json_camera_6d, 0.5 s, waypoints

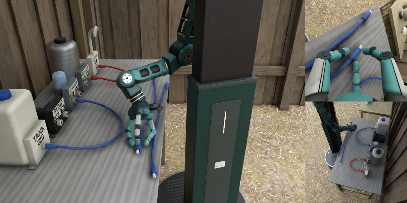R -52 150 1079, -5 95 -30, -90 -17 -40, 40, tips 0 -28 152, 25 14 152, -24 14 153. Base. Camera 686, -3 -87 -49
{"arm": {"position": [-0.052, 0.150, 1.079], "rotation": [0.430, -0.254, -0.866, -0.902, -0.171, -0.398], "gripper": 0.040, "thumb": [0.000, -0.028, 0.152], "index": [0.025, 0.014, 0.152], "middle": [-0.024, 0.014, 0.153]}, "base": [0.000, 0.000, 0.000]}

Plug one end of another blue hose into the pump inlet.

{"arm": {"position": [-0.053, 0.162, 1.085], "rotation": [0.431, -0.252, -0.867, -0.901, -0.171, -0.398], "gripper": 0.002, "thumb": [0.000, -0.018, 0.150], "index": [0.013, 0.007, 0.150], "middle": [-0.012, 0.007, 0.150]}, "base": [0.000, 0.000, 0.000]}
